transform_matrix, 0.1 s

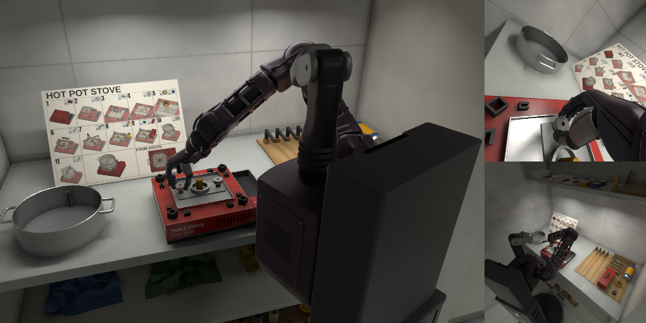R 470 38 90, -1 0 -100, 88 48 -1, 19, tips 13 24 104, 20 56 105, 6 57 105, -8 36 47, -18 35 43. Base. Camera -339 466 643, 69 -55 -47, -62 -79 1
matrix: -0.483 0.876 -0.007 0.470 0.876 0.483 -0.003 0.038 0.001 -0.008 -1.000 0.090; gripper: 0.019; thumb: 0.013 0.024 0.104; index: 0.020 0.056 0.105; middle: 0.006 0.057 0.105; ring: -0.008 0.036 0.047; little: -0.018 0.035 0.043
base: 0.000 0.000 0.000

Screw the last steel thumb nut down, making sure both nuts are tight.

matrix: -0.056 0.998 -0.006 0.471 0.998 0.056 0.004 0.038 0.004 -0.006 -1.000 0.091; gripper: 0.004; thumb: 0.014 0.043 0.098; index: 0.019 0.047 0.103; middle: 0.005 0.046 0.101; ring: -0.009 0.036 0.047; little: -0.018 0.034 0.044
base: 0.000 0.000 -0.001
